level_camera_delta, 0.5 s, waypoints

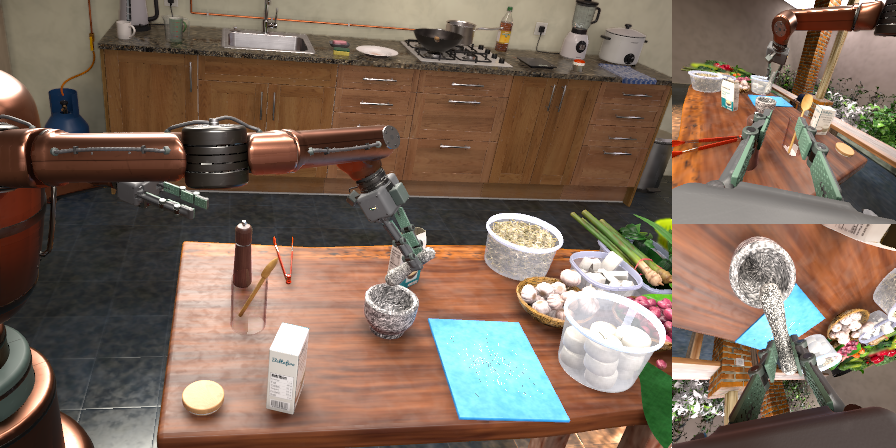R 239 660 1108, 58 80 -16, 41 -11 91, 24. L -264 662 1253, 91 7 -41, -42 4 -91, 44. Camera 873, 5 47 88, 99 -10 0

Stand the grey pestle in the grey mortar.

R503542501500496504476 L500500500
